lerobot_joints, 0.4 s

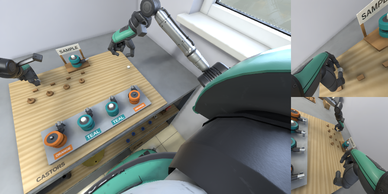R joints 39 45 -16 104 71 -83 -23, 521 -232 155, 1 1 -100, 63 77 1, 17, tips 17 25 107, 17 69 108, 6 44 74, -10 40 66, -21 39 60. L joints 65 16 -52 52 30 -57 33, 713 152 23, 1 0 -100, -100 -4 -1, 4, tips 18 -32 106, 18 -60 108, 7 -43 70, -9 -40 62, -21 -39 56. Torso joints 240. Base. Camera 117 -44 498, 41 -36 -84, -57 -82 8
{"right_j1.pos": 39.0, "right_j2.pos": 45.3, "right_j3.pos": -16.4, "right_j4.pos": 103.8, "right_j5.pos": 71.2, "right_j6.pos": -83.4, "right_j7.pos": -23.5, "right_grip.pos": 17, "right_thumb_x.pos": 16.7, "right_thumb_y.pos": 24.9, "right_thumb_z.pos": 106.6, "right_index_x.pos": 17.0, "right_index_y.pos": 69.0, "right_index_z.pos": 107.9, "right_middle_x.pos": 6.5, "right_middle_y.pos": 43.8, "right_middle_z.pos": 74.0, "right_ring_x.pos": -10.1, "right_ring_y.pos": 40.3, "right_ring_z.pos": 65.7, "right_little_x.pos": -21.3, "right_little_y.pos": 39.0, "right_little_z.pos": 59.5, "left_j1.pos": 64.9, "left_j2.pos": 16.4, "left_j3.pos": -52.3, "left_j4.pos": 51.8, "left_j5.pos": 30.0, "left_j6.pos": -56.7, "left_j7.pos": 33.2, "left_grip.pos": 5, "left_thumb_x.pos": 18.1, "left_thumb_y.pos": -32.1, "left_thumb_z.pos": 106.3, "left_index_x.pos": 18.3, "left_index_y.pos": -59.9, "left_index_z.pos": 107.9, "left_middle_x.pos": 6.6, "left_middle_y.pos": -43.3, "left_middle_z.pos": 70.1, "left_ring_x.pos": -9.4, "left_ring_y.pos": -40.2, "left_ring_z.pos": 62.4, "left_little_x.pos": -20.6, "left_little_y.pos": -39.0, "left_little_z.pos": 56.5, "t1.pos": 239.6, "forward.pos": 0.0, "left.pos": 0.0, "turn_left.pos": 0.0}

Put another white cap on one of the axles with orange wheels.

{"right_j1.pos": 39.0, "right_j2.pos": 45.3, "right_j3.pos": -16.4, "right_j4.pos": 103.8, "right_j5.pos": 71.2, "right_j6.pos": -83.4, "right_j7.pos": -23.5, "right_grip.pos": 17, "right_thumb_x.pos": 17.2, "right_thumb_y.pos": 24.6, "right_thumb_z.pos": 106.5, "right_index_x.pos": 17.0, "right_index_y.pos": 69.4, "right_index_z.pos": 107.8, "right_middle_x.pos": 6.5, "right_middle_y.pos": 43.8, "right_middle_z.pos": 74.1, "right_ring_x.pos": -10.0, "right_ring_y.pos": 40.0, "right_ring_z.pos": 65.6, "right_little_x.pos": -20.9, "right_little_y.pos": 39.1, "right_little_z.pos": 59.6, "left_j1.pos": 58.7, "left_j2.pos": 31.5, "left_j3.pos": -51.5, "left_j4.pos": 80.9, "left_j5.pos": 39.2, "left_j6.pos": -64.5, "left_j7.pos": 27.3, "left_grip.pos": 0, "left_thumb_x.pos": 18.1, "left_thumb_y.pos": -34.9, "left_thumb_z.pos": 104.6, "left_index_x.pos": 19.2, "left_index_y.pos": -54.4, "left_index_z.pos": 105.6, "left_middle_x.pos": 6.6, "left_middle_y.pos": -43.3, "left_middle_z.pos": 66.1, "left_ring_x.pos": -10.4, "left_ring_y.pos": -40.1, "left_ring_z.pos": 58.4, "left_little_x.pos": -20.9, "left_little_y.pos": -40.1, "left_little_z.pos": 52.8, "t1.pos": 239.4, "forward.pos": -0.1, "left.pos": 0.1, "turn_left.pos": 0.0}
